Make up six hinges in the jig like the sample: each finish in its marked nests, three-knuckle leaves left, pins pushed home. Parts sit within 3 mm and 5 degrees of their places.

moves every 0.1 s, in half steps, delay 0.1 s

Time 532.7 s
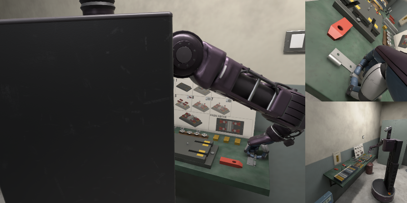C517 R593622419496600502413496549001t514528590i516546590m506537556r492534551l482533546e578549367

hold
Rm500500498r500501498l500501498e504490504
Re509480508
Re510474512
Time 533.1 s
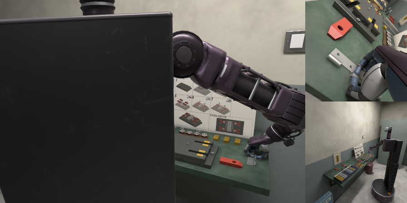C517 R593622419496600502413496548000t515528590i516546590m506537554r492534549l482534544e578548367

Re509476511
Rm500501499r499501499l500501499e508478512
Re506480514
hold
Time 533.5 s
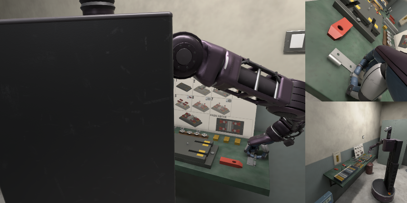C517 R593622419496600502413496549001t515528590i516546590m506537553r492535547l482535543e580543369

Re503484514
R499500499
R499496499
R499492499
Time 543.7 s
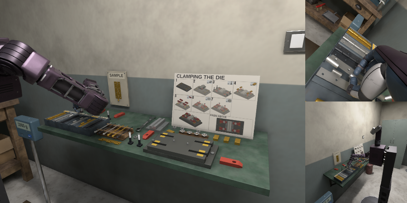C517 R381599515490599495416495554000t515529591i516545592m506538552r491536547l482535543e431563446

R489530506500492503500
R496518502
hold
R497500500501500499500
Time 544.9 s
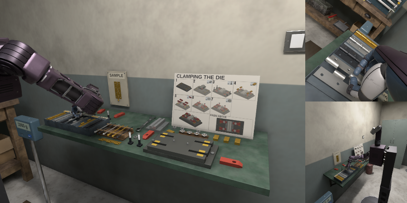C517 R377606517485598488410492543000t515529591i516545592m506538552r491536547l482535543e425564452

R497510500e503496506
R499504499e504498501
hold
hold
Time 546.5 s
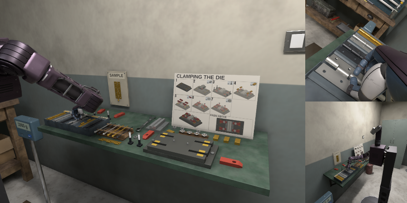C517 R377610517484598485410492542000t515529591i516545591m506538552r491536547l482535543e424563453

R497506500
R497504500
R499502499
hold
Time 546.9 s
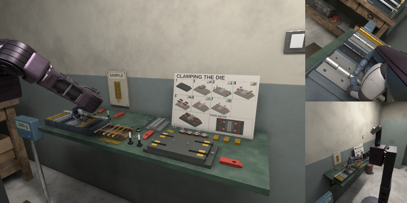C517 R377611517484598485410492542001t515528592i516545591m506538552r491536547l482535543e424563453

hold
Rt500503498i501497498
Rt500500501i500499500
Rt500498500i500502500
R497502500t500495500i499504500
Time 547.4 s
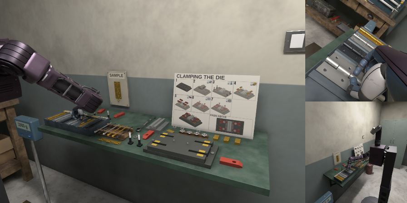C517 R377611517484598485410492542001t515528592i516545591m506538552r491536547l482535543e424563453

Rt500493501i499509500m500499502r500500501l500500501
Rt499493500i499507500m500499505r500500503l500498504
Rr500498505l500499503
Rt499496499m499500505r500499503l501498503
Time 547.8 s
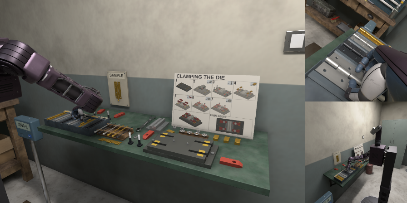C517 R377611517484598485409492542009t515523591i515553591m506537556r491536549l482534545e424563454

R500498500m499500505r500498503l501499504
R499494499t499499500m500500504r500499503
R501490499t499500499
R503484497t500502500r500500502
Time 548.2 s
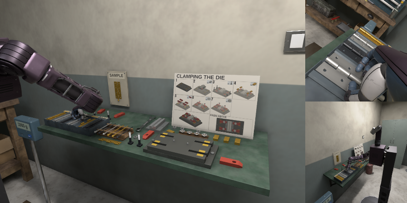C517 R377611517484598485409492542012t514520590i515554591m505536561r491534554l482532549e424563453

R511482491t501504500m500500501
R521484486l500500501
R537488477501500499500
R551492468
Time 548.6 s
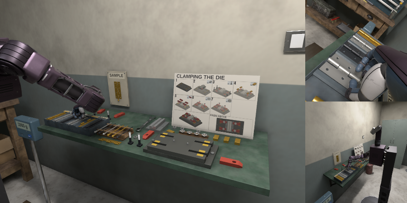C517 R380608516484598485410492542008t515524590i515554591m505536562r491534555l482532550e426562452

R569494457500502497500e556478457
R584494450e561470448
R597496445497502497500e560470441
R598498441497502497500
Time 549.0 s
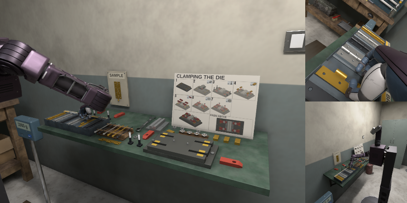C517 R395607508486598486410493543008t515524590i515554591m505536562r491534555l482532550e436559444

R599500439498502496500e551470438
R601500440498502496500e550462440
R601498440498502496500e542462446
R599498442497502497500e533468446
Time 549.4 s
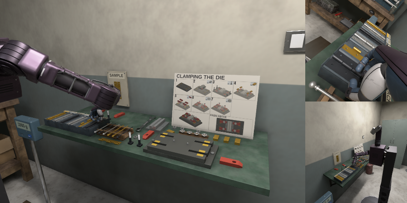C517 R415607496488598485410495544008t515524590i515554591m505536562r491534555l482532550e446553432

R598500441497502497500e530462452
R601500440498504496500e529462456
R598498443498504496500e522466461
R590500447498502496500e519468471
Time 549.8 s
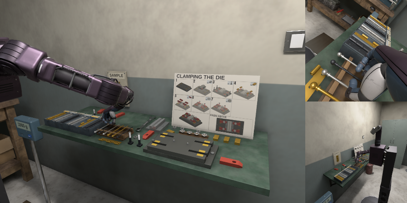C517 R434607485489598485411498546008t515524590i515554591m505536562r491534555l482532550e452546423

R577500454e513474480
R561500463e511478485
R544498473499502499500e508484491
R532498480e507486495
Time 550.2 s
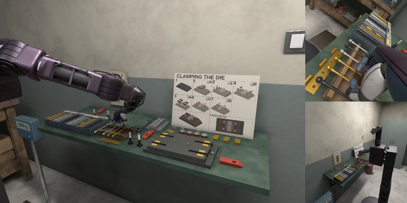C517 R449607477490598484412499547008t515524590i515554591m505536562r491534555l482532550e455541418

R519498488e504490498
R508500494
hold
hold
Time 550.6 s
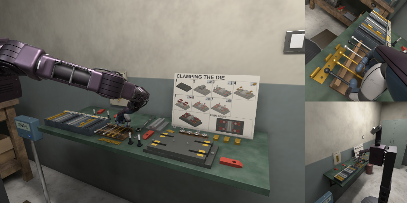C517 R453607475491598484412499547008t515524590i515554591m505536562r491534555l482532550e456539417

R497498500
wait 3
R499498501
hold
hold
R499498499
hold
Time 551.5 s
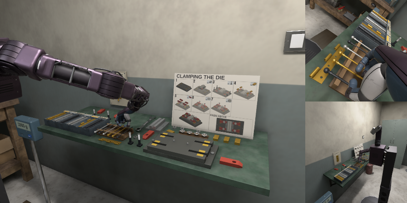C517 R453606475491598484412500547008t515524590i515554591m505536562r491534555l482532550e456539417

Rt500499500
R496506499t500502499i501497499m500500499r500500499l500501499
R496514496t500500501i500500501m499500500r500500501l500501500
R496524496499500499500t500502500i500498500r500500499l500500499
R497530497t500500501i500501501m500500501r500500501l501500500
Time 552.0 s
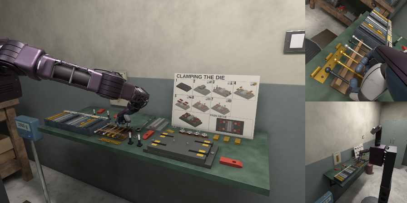C517 R453608475491598484412500547007t515525590i515553592m505536562r492534555l482533550e456539417

R496530499i500501500
R497524500
R499518499
R499514499
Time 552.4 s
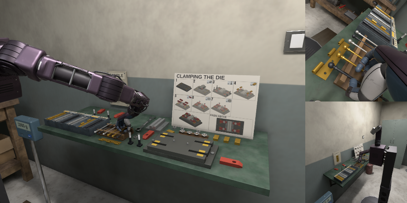C517 R453614474491598483412500547007t515525591i515554592m505536563r492534556l483533550e455542419

R497510500
R497506500
hold
R499502499
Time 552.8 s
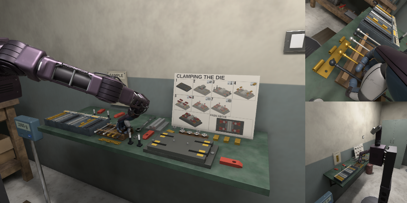C517 R452615474491598483412500547007t515525591i515554591m505536563r492534556l483533550e454543420

hold
Ri499500500
hold
Rt499504500i500496501
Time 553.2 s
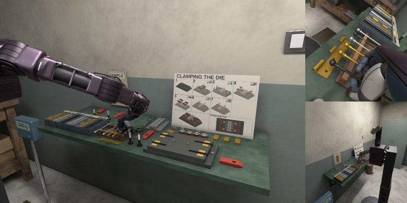C517 R452615474491598483412500547007t515525591i515554591m505536563r492534556l483533550e454544420

Rt500504500
Ri501495500
Rt500503500i501495500
Ri501495500
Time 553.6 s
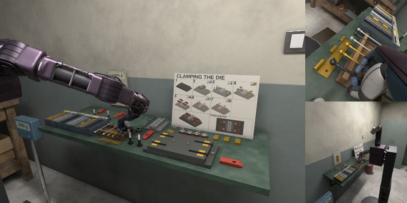C517 R453616474491598483412500547001t515529591i515549592m505536563r492534556l483533550e454544420

Rt500503500i500495500
Rt500503499i500495499
Rt500504500i500500499
Rt500501498i500497498m500500499r500500499
